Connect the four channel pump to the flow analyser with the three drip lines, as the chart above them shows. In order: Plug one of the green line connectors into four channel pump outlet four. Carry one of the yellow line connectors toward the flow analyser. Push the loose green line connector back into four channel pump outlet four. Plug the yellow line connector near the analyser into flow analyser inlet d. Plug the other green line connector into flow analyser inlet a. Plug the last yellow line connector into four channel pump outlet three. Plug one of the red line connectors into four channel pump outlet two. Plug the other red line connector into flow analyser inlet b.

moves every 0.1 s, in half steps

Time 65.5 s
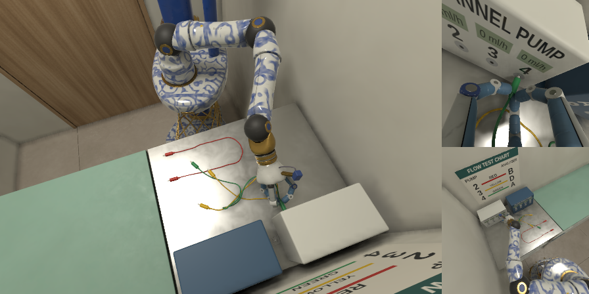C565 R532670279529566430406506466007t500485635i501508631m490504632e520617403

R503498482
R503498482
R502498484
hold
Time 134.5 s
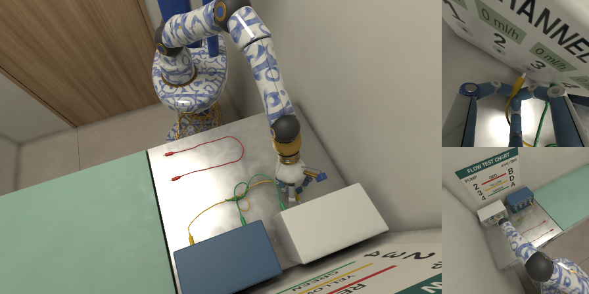C565 R545674287523584451408503462006t500486633i505509632m494505631e498587385

R501494490
R501496490e507510497
R503496490
R503498492
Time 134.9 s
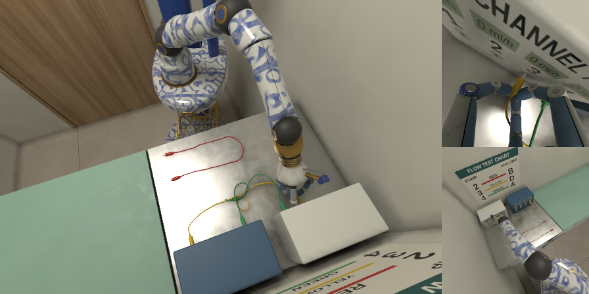C565 R545673285523584451408503462006t500486633i505509632m493505631e499589384

R501498494498500500500
R501496496492500497500t500511494i492489491m510493492
R498496498485502494500t500512492i490488489m512492490
R498496498479502493500t500514492i489487488m513492489
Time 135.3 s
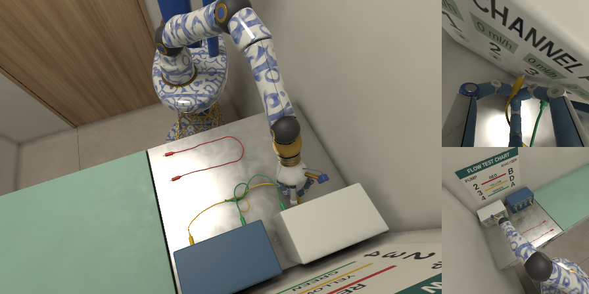C565 R545673284525581447408503462006t500485633i504509632m493505631e499588385

R500494498475502490500
R500494498473502490500
R499492496473502492500t500514491m514492488
R499494496483502493500
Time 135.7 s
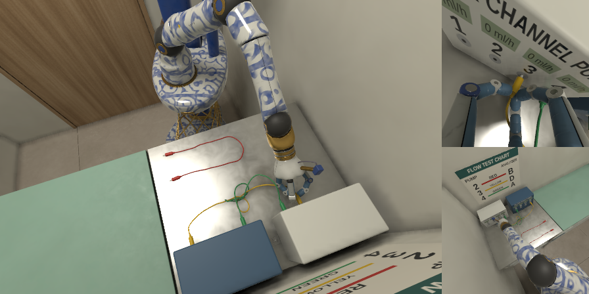C565 R545672284529568432407502462005t500486633i502508631m493504631e497584388

R497496495494502497500
Ri490488488m514492489
hold
hold
